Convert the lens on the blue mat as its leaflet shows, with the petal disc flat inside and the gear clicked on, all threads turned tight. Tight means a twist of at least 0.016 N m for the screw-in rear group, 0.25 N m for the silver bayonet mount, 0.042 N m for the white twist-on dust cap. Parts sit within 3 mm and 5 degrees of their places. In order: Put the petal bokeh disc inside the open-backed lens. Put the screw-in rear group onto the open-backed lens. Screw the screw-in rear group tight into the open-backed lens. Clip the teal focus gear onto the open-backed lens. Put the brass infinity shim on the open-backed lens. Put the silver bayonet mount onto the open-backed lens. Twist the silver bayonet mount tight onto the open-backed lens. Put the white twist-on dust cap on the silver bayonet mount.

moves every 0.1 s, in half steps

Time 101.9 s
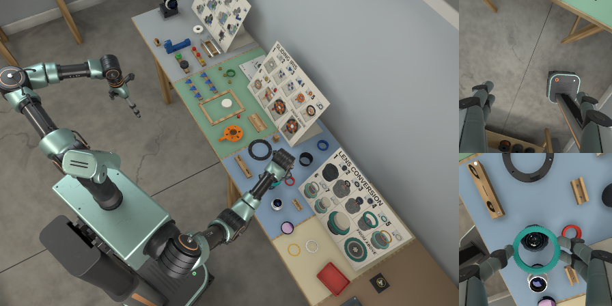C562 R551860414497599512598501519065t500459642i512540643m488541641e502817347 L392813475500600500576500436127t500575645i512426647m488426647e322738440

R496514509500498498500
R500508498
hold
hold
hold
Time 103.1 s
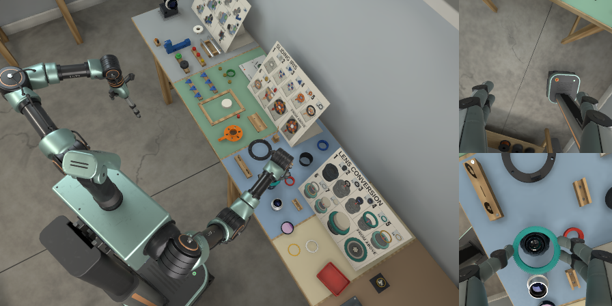C562 R551862414498599512598500520065t500459642i512540643m488541641e501817348 L392813475500600500576500436127t500575645i512426647m488426647e322738440

hold
hold
R499510496
R497520494
R497520494i500479495m500479497
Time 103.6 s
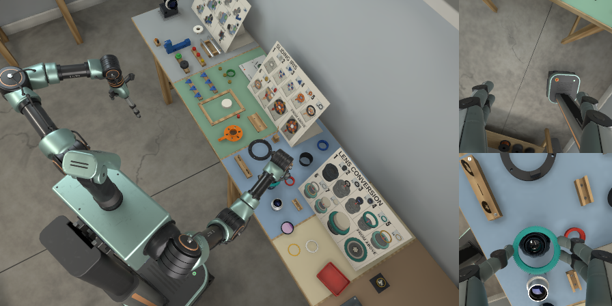C562 R551864414498599512598500520065t500459642i512540643m488541641e501818347 L392813475500600500576500436127t500575645i512426647m488426647e322738440

R499512496
R500506498
hold
hold
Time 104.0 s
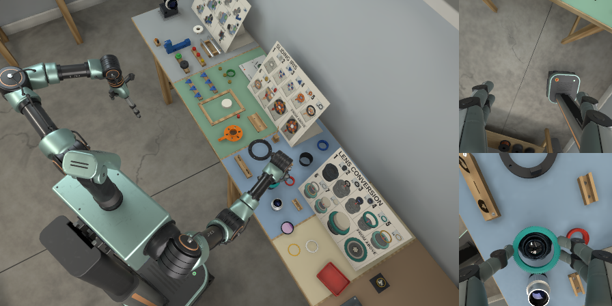C562 R551866414498599512598500520065t500459642i512540643m488541641e501818347 L392813475500600500576500436127t500575645i512426647m488426647e322738440

hold
hold
R499498496
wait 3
R498504498t500531489i500476494m500475495
R498512498t500532489i500475495
R498518498
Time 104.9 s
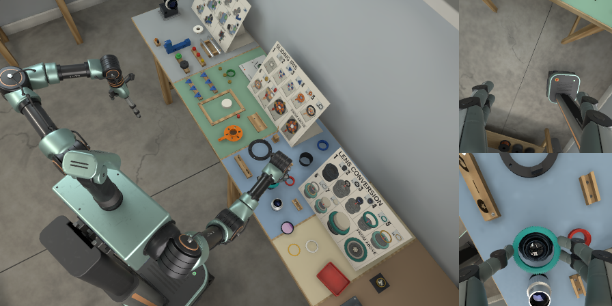C562 R550867414498599512598500520064t500459642i512540643m488541641e500818347 L392813475500600500576500436127t500575645i512426647m488426647e322738440

R500518498t500532489i500474494m500474495
R499520496
R500518498
R500520498
